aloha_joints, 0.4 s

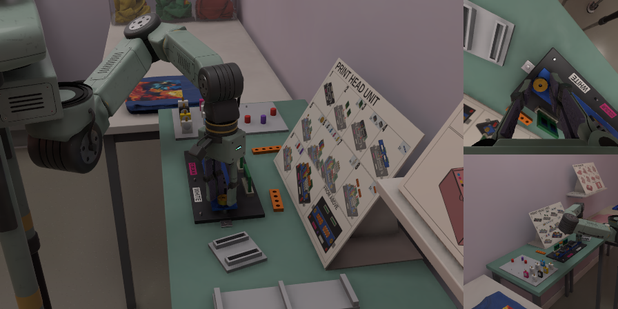R joints -50 108 73 136 65 88 65, 514 -119 55, 0 0 -100, -46 89 0, 32. Torso joints 617. Base. Camera 182 -994 644, 33 82 -47, 93 -38 -1
[-0.880, 1.894, 1.278, 2.373, 1.142, 1.535, 1.126, 0.27, 0.617, 0.000, 0.000, 0.000]

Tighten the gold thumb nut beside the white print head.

[-0.882, 1.898, 1.281, 2.375, 1.141, 1.529, 0.253, 0.27, 0.617, 0.000, 0.000, 0.000]
